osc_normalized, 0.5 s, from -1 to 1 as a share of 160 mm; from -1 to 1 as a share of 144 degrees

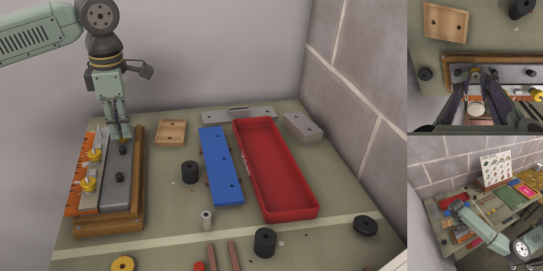R 825 4 83, 0 0 -100, -81 -58 0, 22. Base. Camera 391 -442 484, 71 39 -59, 47 -88 -3

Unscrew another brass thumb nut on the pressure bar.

[-0.004, 0.001, 0.072, 0.000, 0.000, -0.009, 0.52, 0.000, 0.000, 0.000]
